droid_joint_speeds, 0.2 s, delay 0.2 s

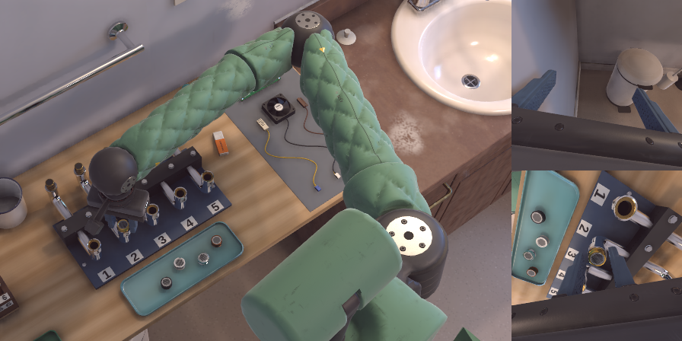R joints 82 34 -87 126 -96 93 -30, 566 -17 936, 0 0 -100, 85 52 0, 34. L joints -38 -5 28 134 -127 54 -54, 392 375 663, 82 -21 -53, -30 -95 -8, 110. Torso joints 638. Camera -104 410 2453, 32 -40 -86, -72 -69 5

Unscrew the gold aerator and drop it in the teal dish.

[-0.09, -0.01, 0.09, 0.00, -0.04, 0.08, 1.97, 0.69, 0.00, 0.00, 0.00, 0.00, 0.00, 0.00, 0.00, 0.00, 0.000]
